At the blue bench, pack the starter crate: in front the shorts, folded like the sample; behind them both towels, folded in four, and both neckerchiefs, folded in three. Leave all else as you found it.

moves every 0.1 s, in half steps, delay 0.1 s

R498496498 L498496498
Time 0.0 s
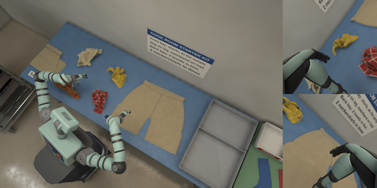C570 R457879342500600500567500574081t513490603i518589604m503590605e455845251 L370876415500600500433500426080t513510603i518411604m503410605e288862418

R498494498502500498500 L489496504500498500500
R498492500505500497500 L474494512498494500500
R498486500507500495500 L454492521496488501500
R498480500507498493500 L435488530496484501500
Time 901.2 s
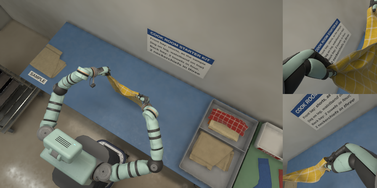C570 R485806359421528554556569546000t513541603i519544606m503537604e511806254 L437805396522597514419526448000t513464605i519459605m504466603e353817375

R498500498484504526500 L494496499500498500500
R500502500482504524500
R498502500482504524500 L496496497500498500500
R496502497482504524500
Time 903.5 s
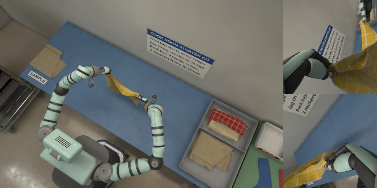C570 R484815361416506555527591531000t513541603i519544606m503536604e511811258 L439796395513595528407522469000t513463604i519459605m504466603e358810372

R493520507508500503500 L505474493519520511500t505466479
R495518507507500505500 L503474492518520513500
R495516507505500505500 L504474490518522513500
R493514507507500505500 L505476491520522513500
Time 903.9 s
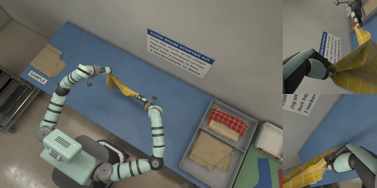C570 R484819363416500555524590536000t513541603i519544606m503537604e512815258 L441791394510591539402516488000t513463604i519459605m504466603e362805370

R493512507508500503500 L503478492520520511500
R493512507508500503500 L503480492519520511500
R493510507507500505500 L501480492518522513500
R493508507507500505500 L501482494518522513500
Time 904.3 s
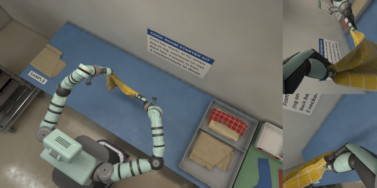C570 R483823365416494554520589541000t513541603i519544606m503537604e513820258 L443786393509585552400505508000t513463604i519459605m504465603e366801367

R491506509506500503500 L501482494519520505500
R491504509504500501500 L499484492521520497500
R491502509504500501500 L497486493522518491500e498528510
R491504509506500501500e499510508 L497486495522518487500e496530512
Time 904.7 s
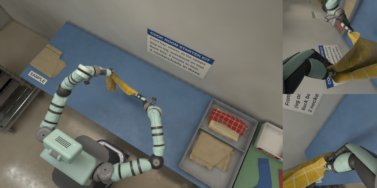C570 R482825368416490554519587545000t513541603i519544606m503537604e513822260 L444783392517576563403503523000t513463604i519459605m504465603e366803367

R491504509 L499488496522518487500
R491502507504498499500 L499486494522518487500
R491502507504498499500 L497488493522518487500
R491502509504500501500 L499488494522518489500
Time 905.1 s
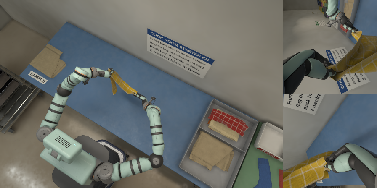C570 R480826369416489553518586548000t513541603i519544606m503537604e512823261 L445780391531564570407507535000t513463604i519459605m504466603e365807369

R491502509504500501500 L499488496522520489500
R491502509504500501500 L499490496522520487500
R491500509506500501500 L499490496522518487500
R491500509 L496490497522518487500
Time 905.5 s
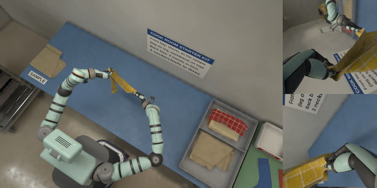C570 R479827372416486552518585550000t513542603i519544606m503537604e512825262 L446778391547548574414508550000t513463604i519459605m504466603e363813371

R491500509504500499500 L497492495522518487500
R489498508504500499500 L499492496522518487500
R489498508504500501500 L498492498522518487500
R491500509506500501500 L498494498522520489500
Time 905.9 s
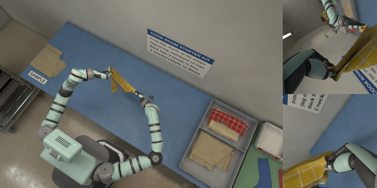C570 R477827374416485552518583553000t513542603i519544606m503537604e511827265 L447776390562528573423506564000t513463604i519460605m504466603e362822373

R491500509 L498496498522520489500
R489498508504498501500 L498496498520518487500
R489498506504498499500 L498496498518514489500
R493498503 L496496497513510492500
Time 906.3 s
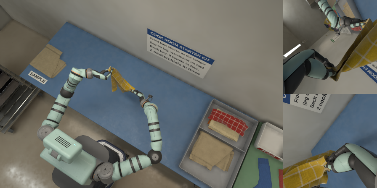C570 R475828376415483550517581556000t513542603i519544606m503537604e511828267 L447775390573513567432502573000t513463604i519460605m504466603e362827373

R496496499502500500500 L496498497
R496496499
hold
hold
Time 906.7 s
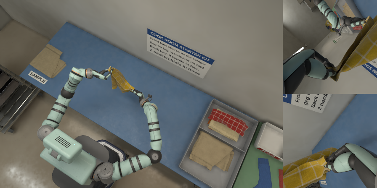C570 R475828377415482550517581557000t513542603i519544606m503537604e511829267 L447775390575509566434500575000t513463604i519460605m504466603e362829373

hold
hold
hold
hold
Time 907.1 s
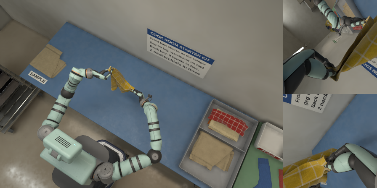C570 R475828377415482550517581557000t513542603i519544606m503537604e511829267 L447775390575509566434500575000t513463604i519460605m504466603e362829373

hold
hold
hold
hold
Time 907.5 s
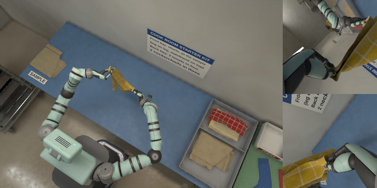C570 R475828377415482550517581557000t513542603i519544606m503537604e511829267 L447775390575509566434500575000t513463604i519460605m504466603e362829373

hold
hold
hold
hold
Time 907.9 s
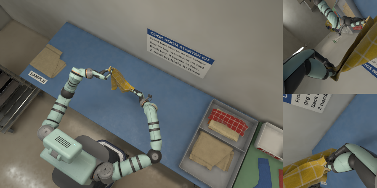C570 R475828377415482550517581557000t513542603i519544606m503537604e511829267 L447775390575509566434500575000t513463604i519460605m504466603e362829373

hold
hold
hold
hold
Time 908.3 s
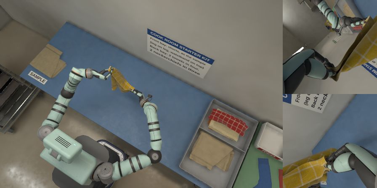C570 R475828377415482550517581557000t513542603i519544606m503537604e511829267 L447775390575509566434500575000t513463604i519460605m504466603e362829373

hold
hold
hold
hold
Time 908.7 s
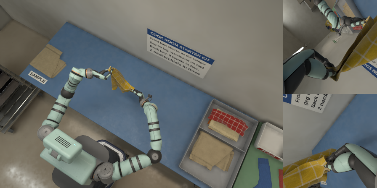C570 R475828377415482550517581557000t513542603i519544606m503537604e511829267 L447775390575509566434500575000t513463604i519460605m504466603e362829373

hold
hold
hold
hold
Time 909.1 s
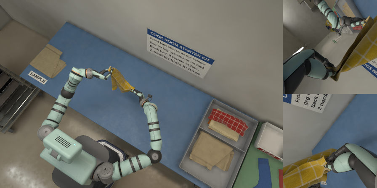C570 R475828377415482550517581557000t513542603i519544606m503537604e511829267 L447775390575509566434500575000t513463604i519460605m504466603e362829373

hold
hold
hold
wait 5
R492500499
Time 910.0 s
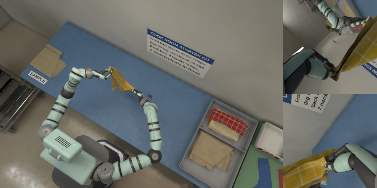C570 R475828377415482550517581557000t513542603i519544606m503537604e511829267 L447775390575509566434500575000t513463604i519460605m504466603e362829373

R486504498
R482508499
R478510501
R475510502
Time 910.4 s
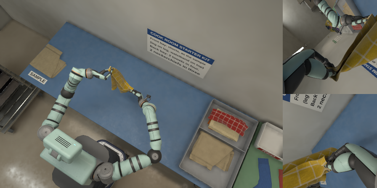C570 R472830377415482550517581557000t513542603i519544606m503537604e510830268 L447775390575509566434500575000t513463604i519460605m504466603e362829373

R476510500
R480508499
R486506500
R492502499
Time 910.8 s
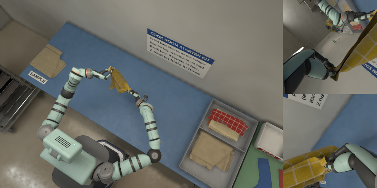C570 R468832377415482550517581557000t513542603i519544606m503537604e510830268 L447775390575509566434500575000t513463604i519460605m504466603e362829373

hold
R496496497
hold
hold
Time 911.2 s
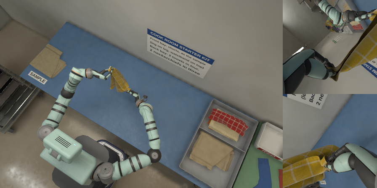C570 R468833377415482550517581557000t513542603i519544606m503537604e510831268 L447775390575509566434500575000t513463604i519460605m504466603e362829373

Ri496475487
Rt503516490i497484492m500500498
Rt500488502i499506500m500520503
R498498498t500471503i500526500m499534502
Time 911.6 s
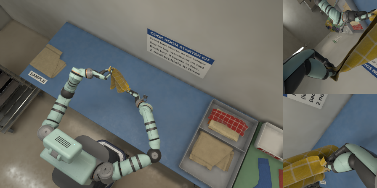C570 R468833377415482550517581557000t513542602i519544606m503538603e510831268 L447775390575509566434500575000t513463604i519460605m504466603e362829373

Rt500463503i500532500m500533503
Rt501464500i498525498m501525499
Rt500482499i499512498m501511499
Rt500494499i499502499m501504499
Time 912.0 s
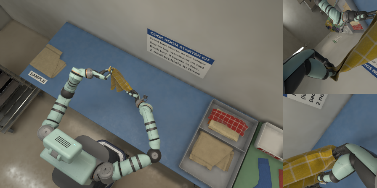C570 R468833377415482550517581557054t513506605i518574606m503573606e510831268 L447775390575509566434500575000t513463604i519460605m504466603e362829373

hold
R498496498
hold
hold
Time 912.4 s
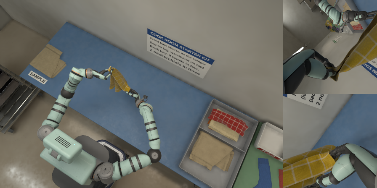C570 R468833377415482550517581557058t513504605i518574605m504574605e510831268 L447775390575509566434500575000t513463604i519460605m504466603e362829373

R498496498
hold
hold
R499498496
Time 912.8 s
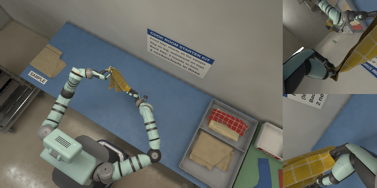C570 R468833377415482550517581557058t513504605i518574605m504574605e510831268 L447775390575509566434500575000t513463604i519460605m504466603e362829373

hold
R500496498
hold
hold
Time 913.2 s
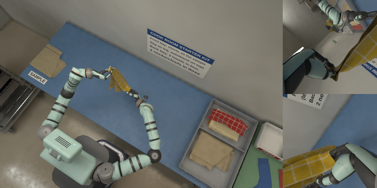C570 R468833377415482550517581557058t513504605i518574605m504574605e510831268 L447775390575509566434500575000t513463604i519460605m504466603e362829373

R498498498
R499498496
hold
hold
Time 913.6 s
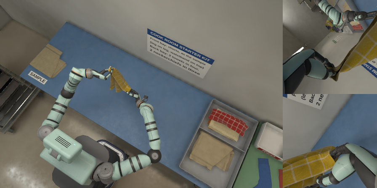C570 R469833377415482550517581557058t513504605i518574605m504574605e510831268 L447775390575509566434500575000t513463604i519460605m504466603e362829373

hold
hold
hold
hold
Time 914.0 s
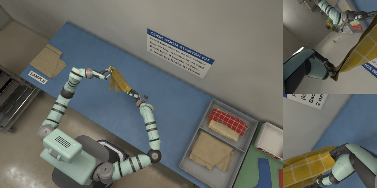C570 R469833377415482550517581557058t513504605i518574605m504574605e510831268 L447775390575509566434500575000t513463604i519460605m504466603e362829373

hold
hold
R504496490505502495500
R513498484509502491500
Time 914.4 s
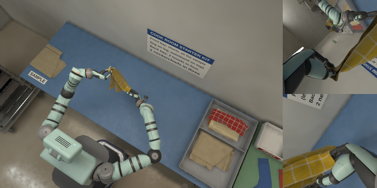C570 R469833377415482550517580557058t513504605i518574605m504574605e510831268 L447775390575509566434500575000t513463604i519460605m504466603e362829373

R520500475514502488500 L498496498502500500500
R523498469519504483500
R521500471521504481500
R518500475521504481500
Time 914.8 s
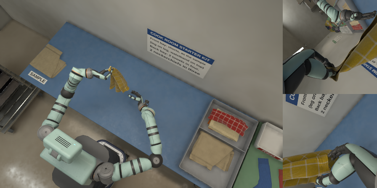C570 R474833371415486551527570566058t513504605i518574605m504574605e512832261 L447775390575509566434500575000t513463604i519460605m504466603e362829373

R511502480521504481500
R504500485521504481500
R502500486521506481500
R502500488519506481500
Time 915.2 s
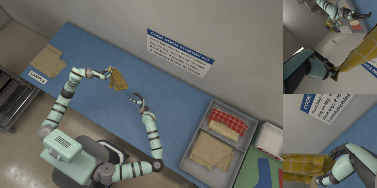C570 R477834367415490552539554575058t513504605i518574605m504574605e514835255 L447775390575509566434500575000t513463604i519460605m504466603e362829373

R500502488519506481500
R498502486521506481500
R498502486519506481500
R496500489519506481500
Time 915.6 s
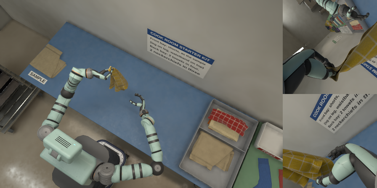C570 R477836365416494555550535579058t513504605i518574605m504574605e514836250 L447775390575509566434500575000t513463604i519460605m504466603e362829373

R493502491519506481500e501484494
R489502490519504481500e502444498
R490502488521504481500e499424506
R492502489519506481500e497452504 Le509506497
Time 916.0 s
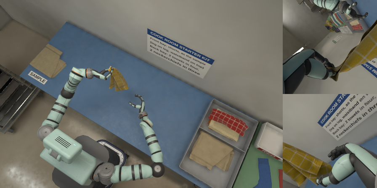C570 R477837363418498557556515581058t513504605i518574605m504574605e515829248 L447775390575509566434500575000t513463604i519460605m504466603e362829373

R491500491515504484500e500484502
R493502493510504489500
R494496497507502495500
R496496497502500498500
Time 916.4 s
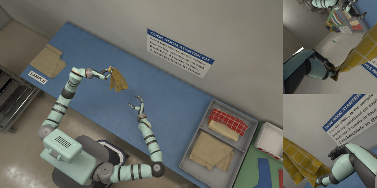C570 R476838361420500560560501580058t513504605i518574605m504574605e514822248 L447775390575509566434500575000t513463604i519460605m504466603e363830373

hold
hold
hold
hold
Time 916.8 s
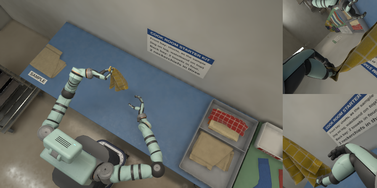C570 R476838361420500560560500580058t513504605i518574605m504574605e514822248 L447775390575508566434500575000t513463604i519460605m504466603e363830373

hold
hold
hold
hold
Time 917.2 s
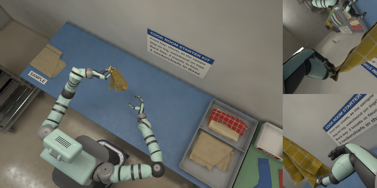C570 R476838361420500560560500580058t513504605i518574605m504574605e514822248 L447775390575509566434500575000t513463604i519460605m504466603e363830373

hold
hold
hold
hold
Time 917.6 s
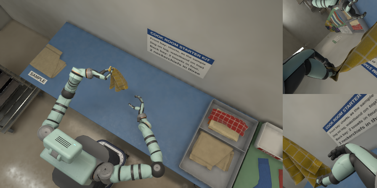C570 R476838361420500560560500580058t513504605i518574605m504574605e514822248 L447775390575509566434500575000t513463604i519460605m504466603e363830373

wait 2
L496496497500496500500
L494496497500492500500
L494498497500486500500
L496498499500482500500
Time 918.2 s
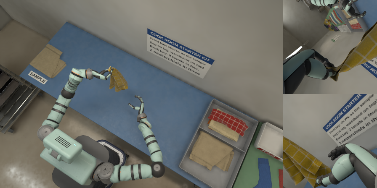C570 R476838361420500560560500580058t513504605i518574605m504574605e514822248 L447775390572509569431500572000t513463604i519459605m504466603e363829373

L494496497502480498500
L494496497502480498500
L496498499500480500500
L496498499500480500500
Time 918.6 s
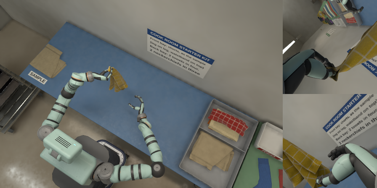C570 R476838361420500560560500580058t513504605i518574605m504574605e514822248 L446775390561508579421500561000t513463604i519459605m504465603e362829373

L494496499500480500500
L494496499500480500500
L494496499500480500500
L496498499500480500500
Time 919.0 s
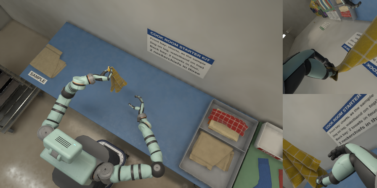C570 R476838361420500560560500580058t513504605i518574605m504574605e514822248 L446775391548508587412500548000t513463604i519459605m504465603e364827372

L496498499500480500500
L496496499500480500500
L496496497500480500500
L494498497502480500500
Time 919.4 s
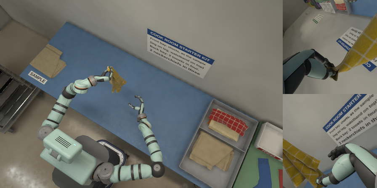C570 R476838361420500560560500580058t513504605i518574605m504574605e514822248 L445775391534509594406500534000t513462604i519458605m504465603e366825372

L494496499502480498500
L496496501500480498500
L496498499500480500500
L496498499500480500500
